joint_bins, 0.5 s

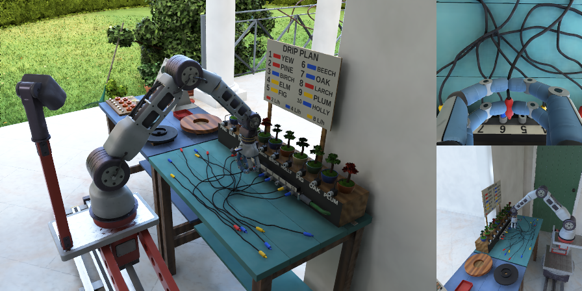R joints 93 40 95 0 44 -93, 247 -598 72, 0 -1 -100, 100 -1 0, 0, tips 19 -7 131, 18 5 131, -18 11 129, -18 -12 130. Torso joints 408. Base. Camera -831 299 915, 73 -50 -46, -56 -83 0

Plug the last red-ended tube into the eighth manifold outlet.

157 145 111 127 128 105 0 128 128 128 128 128 128 128 128 128 128 128 128 128 128 128 128
